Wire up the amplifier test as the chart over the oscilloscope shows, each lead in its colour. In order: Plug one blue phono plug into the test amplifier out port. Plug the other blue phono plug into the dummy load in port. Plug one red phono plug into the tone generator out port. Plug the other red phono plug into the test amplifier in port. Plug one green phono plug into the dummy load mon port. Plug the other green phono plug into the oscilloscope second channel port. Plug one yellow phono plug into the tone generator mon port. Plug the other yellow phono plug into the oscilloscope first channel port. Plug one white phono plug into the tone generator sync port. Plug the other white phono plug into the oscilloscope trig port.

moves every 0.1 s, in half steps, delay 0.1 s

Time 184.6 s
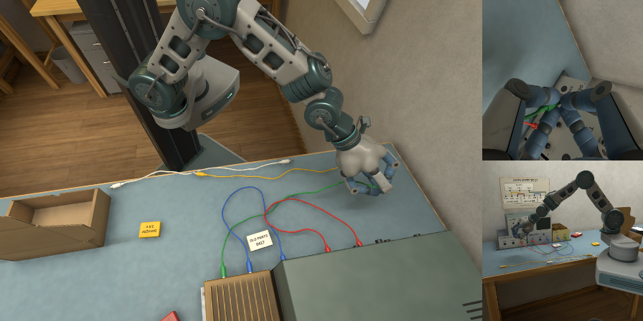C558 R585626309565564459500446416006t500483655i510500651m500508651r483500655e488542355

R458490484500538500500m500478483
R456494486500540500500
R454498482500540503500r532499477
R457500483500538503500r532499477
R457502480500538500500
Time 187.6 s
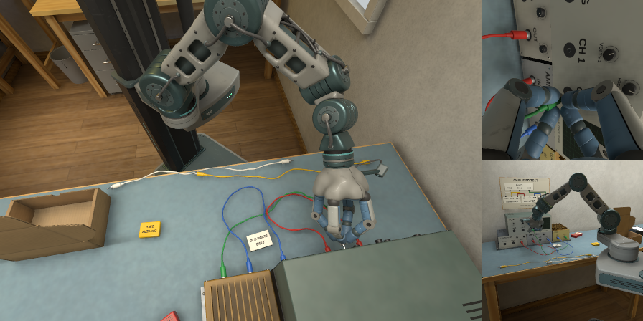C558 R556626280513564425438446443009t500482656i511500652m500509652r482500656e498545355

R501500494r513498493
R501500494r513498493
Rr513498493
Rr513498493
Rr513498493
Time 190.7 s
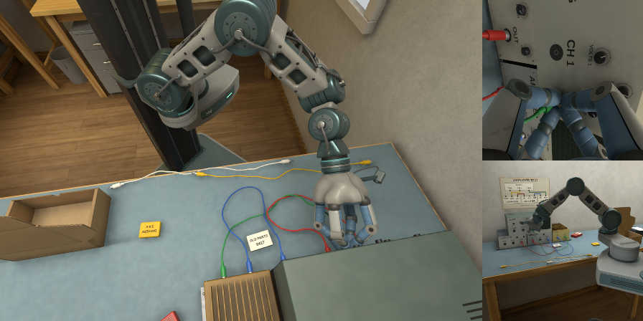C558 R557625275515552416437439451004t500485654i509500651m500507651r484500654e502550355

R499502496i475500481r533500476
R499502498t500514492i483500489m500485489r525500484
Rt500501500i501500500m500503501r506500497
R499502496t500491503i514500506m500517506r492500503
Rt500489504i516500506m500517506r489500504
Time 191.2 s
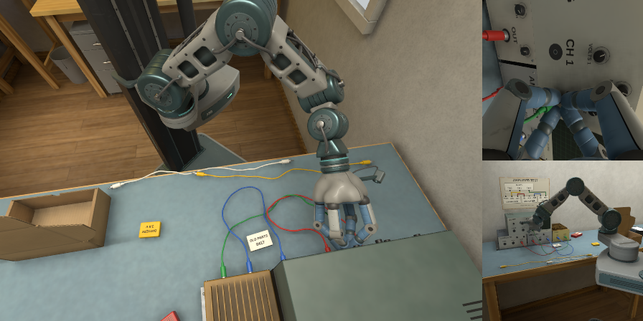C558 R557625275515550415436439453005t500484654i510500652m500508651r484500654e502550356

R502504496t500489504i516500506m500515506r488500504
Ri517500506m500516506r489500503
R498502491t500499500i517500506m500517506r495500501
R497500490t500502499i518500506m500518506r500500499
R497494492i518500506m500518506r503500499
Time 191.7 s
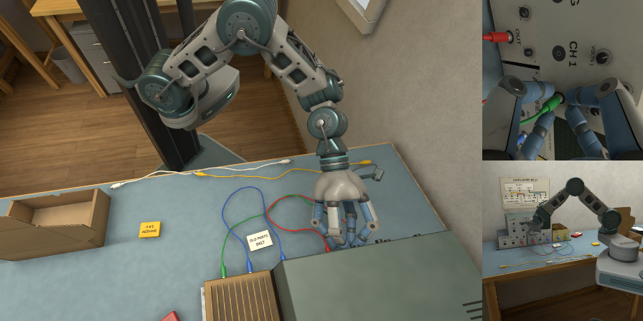C558 R557626276516550415437439452026t500473658i518500654m500518654r471500658e503550356

R496486498i519500506m500519506
R497476510i518500506m500518506
R500472523i516500505m500516505
R509472538i512500504m500512504
R518478554501498502500t500503500i496500500m500497500r503500500
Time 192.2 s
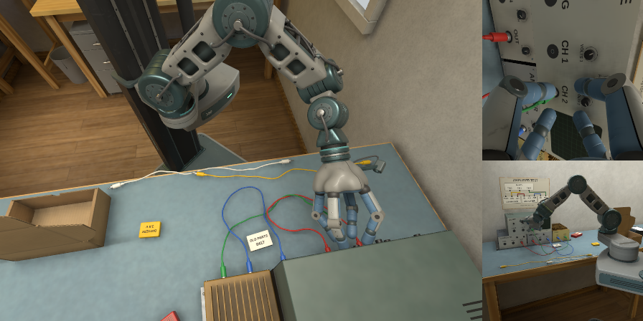C558 R557621280515550415436439453043t500474657i536500660m500536660r474500657e501548358

R525484562501490502500i488500498m500488498
R529492561504482502500i486500497m500486497r503500500
R531496557504472502500t500502499i489500496m500489496r503500499
R532500551504466502500t500507497i486500494m500487494r510500496
R528504544504464502500t500501500i497500499m500497499r500500501
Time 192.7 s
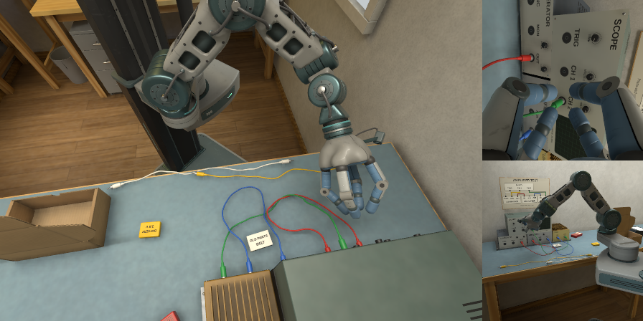C558 R564618295528552419445439442027t500478657i524500657m500524657r478500657e498543365

R528508539504462502500t500499501m500500501r498500501
R529510541504462502500
R530510543504462502500t500498501
R530512543504462502500
R529514541504462502500
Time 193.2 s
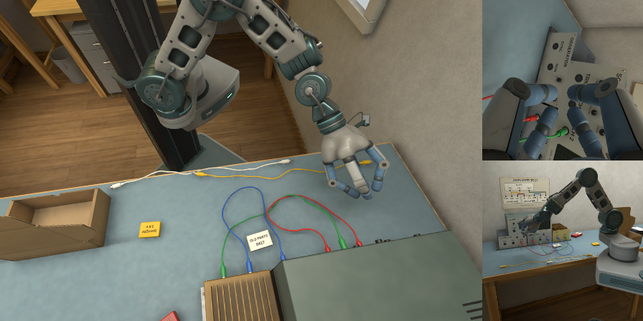C558 R573620307552555434469440426025t500478657i522500657m500522657r478500657e490539365

R529516541504462502500
R529518538505462504500
R528520537504462505500
R528522537502462503500
R528524537502462503500
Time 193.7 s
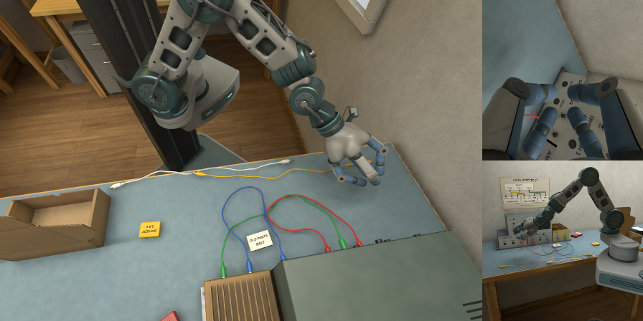C558 R581625318569558456498442419026t500478658i522500657m500522657r477500657e486538361

R530524535502462503500
R528526534502460503500
R527528535502460503500
R527528532502462503500
R527528532501464504500
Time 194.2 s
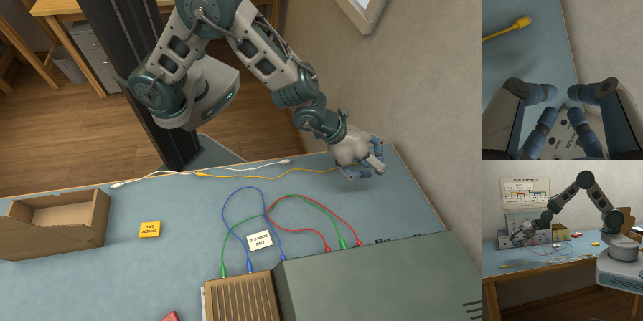C558 R589632328577561483527444422026t500478658i522500657m500522657r477500657e488542355

R526528531501466504500
R522526529501468504500
R521526527502472503500
R521526527501476502500
R521526527501482502500e520530490
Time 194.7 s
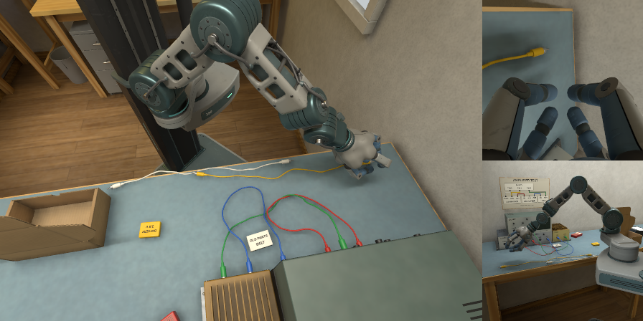C558 R595639337577564505549445432026t500478658i522500657m500522657r477500657e494548348

R519524525501488502500
R515518519500494500500
R511514514
R506508508500498500500
hold
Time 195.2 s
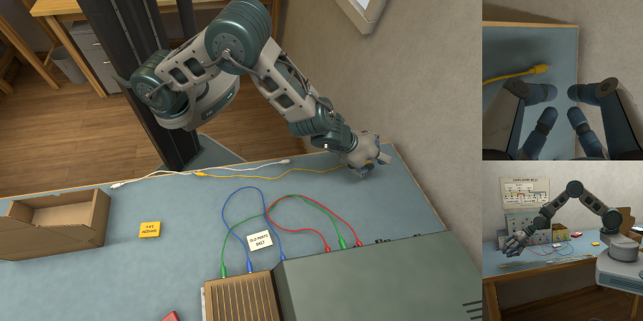C558 R599644342576564511555446436026t500478658i522500657m500522657r477500657e499554347

hold
hold
R502504503
R507508510
R513512517
R515516523
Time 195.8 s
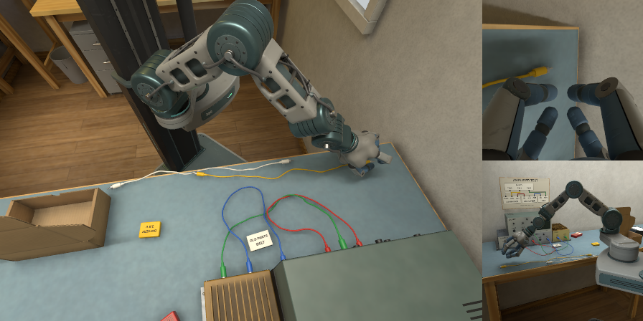C558 R600645343576564512555446437026t500478658i522500657m500522657r477500657e500554347

R517520522500502500500
R516520521
R513520517
R508524514
R507528510
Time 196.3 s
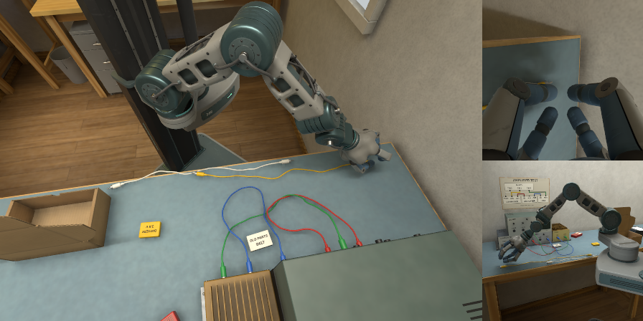C558 R604650348576564511555446436026t500478658i522500657m500522657r477500657e505557350

R506528505
R504528505
R500524503
R498518501
R500512500
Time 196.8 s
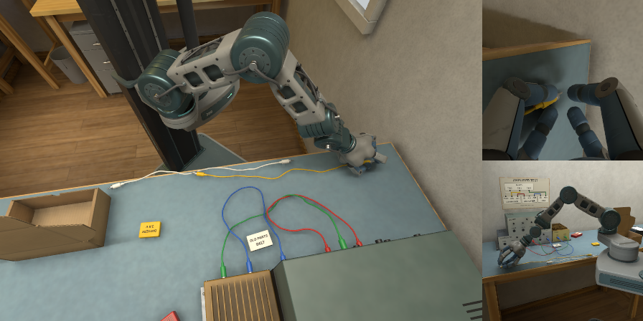C558 R605657350576564511555446436026t500478658i522500657m500522657r477500657e509562350

hold
R500504500
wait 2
Rt500503499i496500498m500495498r504500498
Rt500511495i484500493m500483492r516500493
Rt500517491i474500486m500474485r526500486
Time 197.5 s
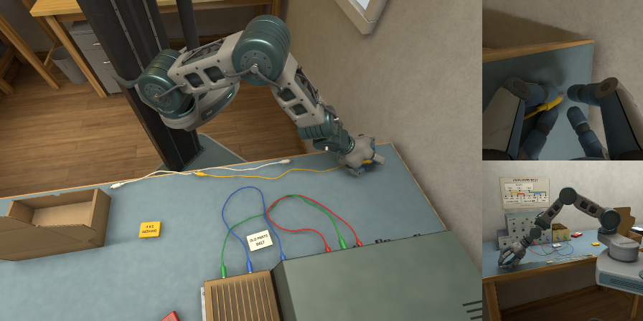C558 R605658350576564511555446436022t500479657i520500656m500520657r479500656e510562350

Rr523500487
Rt500508496i494500497m500494497r514500493
Rt500507497i497500498m500497498r512500494
Ri496500498m500496498
Ri495500497
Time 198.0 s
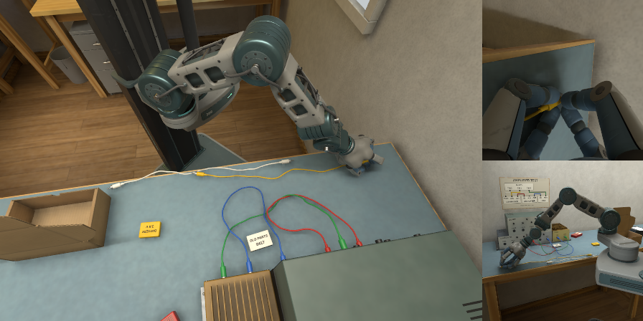C558 R605659350576564511555446436009t500482656i511500652m500510652r482500656e510563350

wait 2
R500492500
R500484500
R499472498
R499464496500502500500
R502456489500508500500
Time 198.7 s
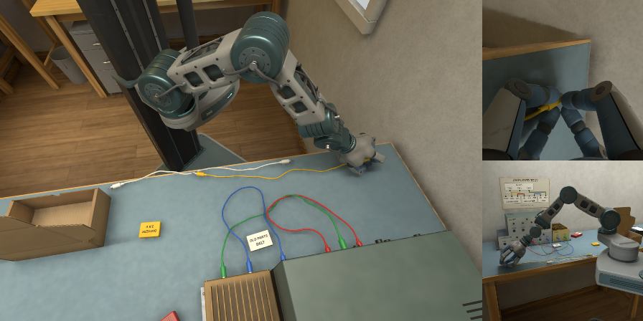C558 R605656350576564511555446436009t500482656i511500652m500510652r482500656e508561350

R501456482500514500500
R500464477500522500500
R501474472500528500500
R503482468498532501500t500509496i494500497m500494497r514500493
R504486462498536501500t500508496i495500497m500495497r512499493
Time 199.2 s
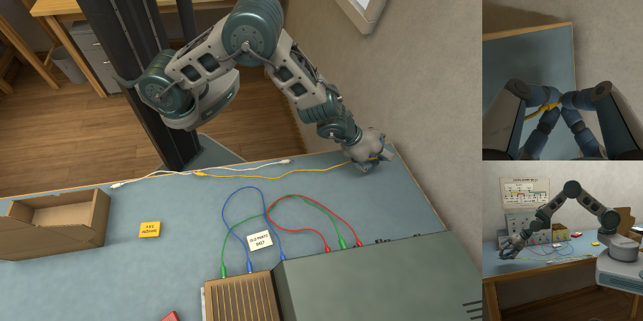C558 R605646345577564500545446429009t500482656i511500652m500510652r482500656e505553354

R502490460500538500500t500509496i494500497m500494497r514499493e509496526
R503496458500538500500t500511494i490500494m500490494r518499490e513500523
R502498456500538500500t500514493i487500492m500487492r521499488e519508521
R500500457498538501500t500516491i484500489m500484489r524499485
R498500458498538501500t500518490i481500487m500481487r528499482
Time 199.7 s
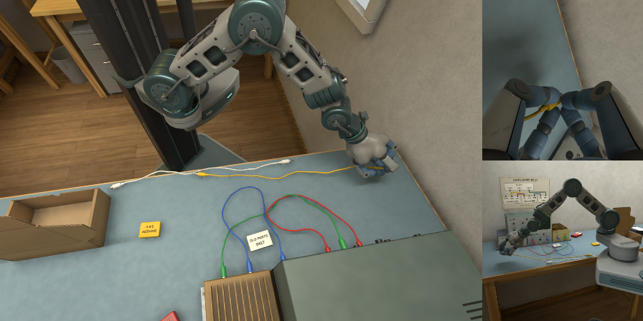C558 R606644333572564475519446418008t500482655i510500652m500509652r482500655e507552360

R496500458500540500500t500519488i479500484m500479484r530499479
R493500458500540500500i479500484r530499479
R490500457500538500500r530499479
R486500458498538501500t500520488i477500483m500478484r532499478
R484500459497538500500t500521487i476500482m500477482r533499476
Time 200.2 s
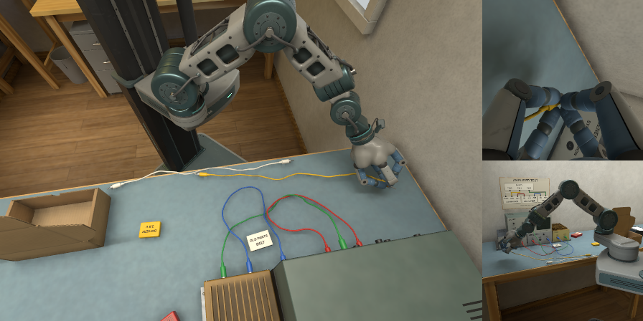C558 R604644321559565452491447416006t500483655i509500651m500508651r483500655e514554364

R480502465498538501500m500476482r533499476
R478500464500540500500t500519489i479500484m500479485r530499479
R473500465500540500500i478500484m500478484r531499478
R473500465498538501500i479500484m500479485r530499479
R476502465498536501500i478500484m500478484r531499478
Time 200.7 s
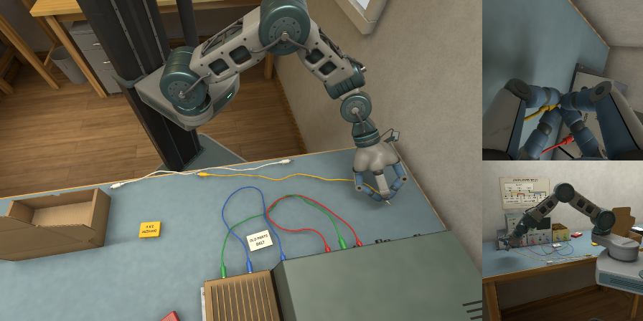C558 R598644311539565435463446424006t500483655i509500651m500508651r483500655e521557367

R479504466500536500500m500479485r530499479
R479506463500534500500t500516491i482500487m500483488r527499482
R483508458500530500500t500511495i489500494m500490494r519499489
R488512451498520501500t500507498i495500498m500496498r513499493
R493514448498512501500t500507497i495500497r514499493
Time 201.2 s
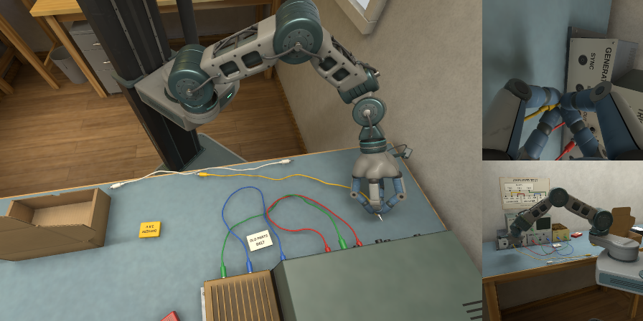C558 R591645301517565426441446439007t500483655i509500652m500509651r483500655e529563367

R496516452r513499493
R501514462
R502510473i495500497m500496498r512500494
R502506483
R501504492i496500497
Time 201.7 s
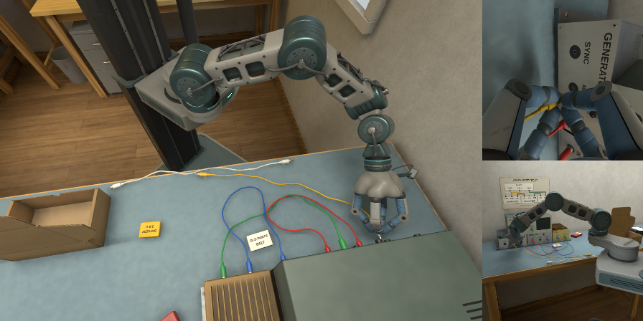C558 R590648290513564425438446443009t500482656i511500652m500510652r482500655e531569362

hold
Ri496500498r512500494
hold
hold
R502500496
R502500493
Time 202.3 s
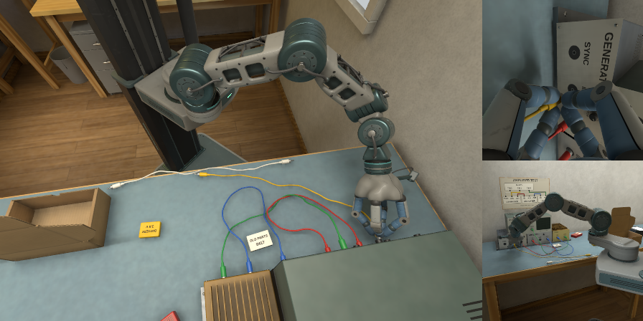C558 R591649289513564425439446443009t500482656i511500653m500510652r482500655e532569361

R503500490
R502500489
R502500489
R503498490
R502498493
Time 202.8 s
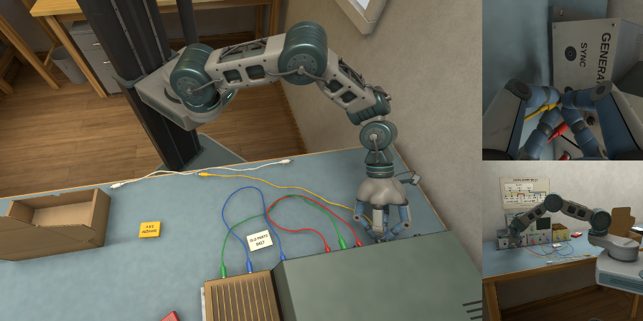C558 R591649286513564425439446443009t500482656i511500653m500510652r482500655e532570360

R500500493
R500500493
R501500494
hold
hold
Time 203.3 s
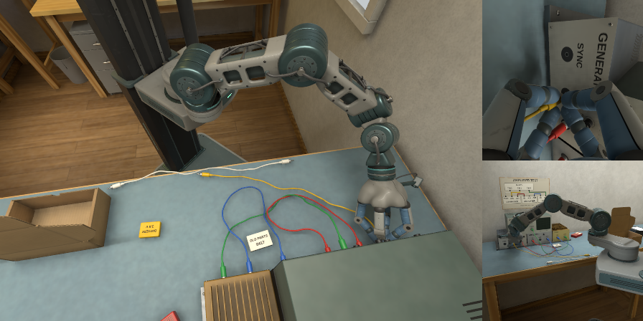C558 R592649285513564425439446443009t500482656i511500653m500510652r482500655e532571359

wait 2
R502500496
R502500493499500498500
R501500494488500497500
R499500498476500495500i494500497m500495497r514500493
R500500503470500493500t500510495i490500495m500491495r517500491
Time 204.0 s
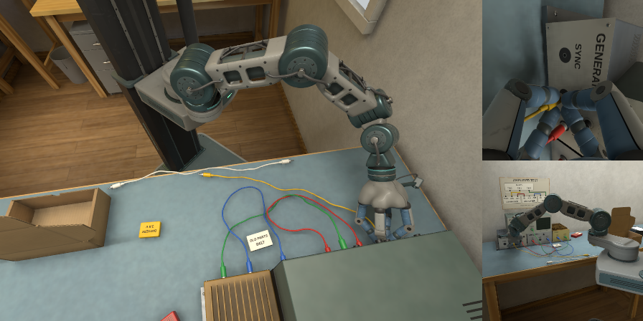C558 R592649284514562423438445445009t500482656i511500653m500510652r482500655e533572359

R501498502471500495500t500508496i494500497m500494497r514500493
R500500497488500497500t500509495i493500496m500493496r515500492
R501498494506500501500t500511494i491500494m500491494r517500490
R500498490511500502500t500514492i487500491m500487491r521500487
R500500487507500502500t500516491i483500488m500484488r525500484
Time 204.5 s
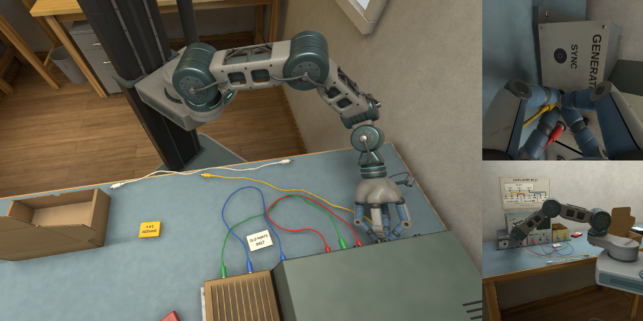C558 R592649284515550415436439453008t500482655i510500652m500509652r483500655e535576363

R502502486t500518489i480500485m500481486r528500481
R502502483t500521488i477500483m500478484r531500479
R503502480t500523486i474500480m500475481r534500475
R503500478
R504500472
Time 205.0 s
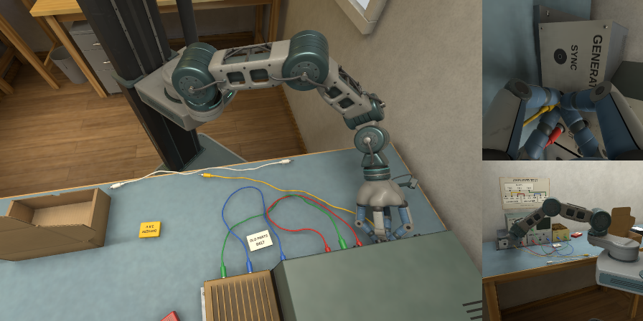C558 R592649282515553417437440451006t500483655i509500651m500508651r484500654e535576361

R504500469
R506500468
R505500466
hold
R503502470498502497500
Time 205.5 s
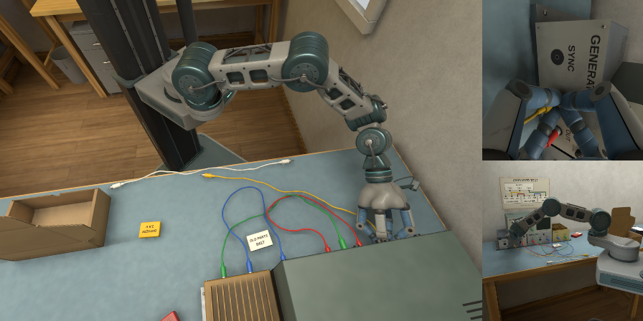C558 R593649281515554417438440450004t500485654i509500651m500508651r484500654e535576360

hold
hold
R501502484
R498502497r533500476e491508502
R498502497t500514492i483500488m500484489r525500484e498508501
R498502497t500500499i501500500m500502501r506500497e500506500
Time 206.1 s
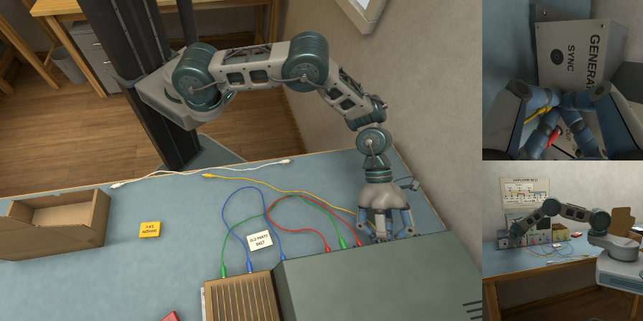C558 R592649281515554417437440450004t500485654i509500651m500508651r484500654e534576360

Rt500491503i515500506m500516506r492500503
R500502497500500500500t500489504i516500506m500517506r489500504
Rt500488504i516500506r488500504
R501502494i517500506m500516506r490500503
R498494497t500499500i517500506m500516506r493500502
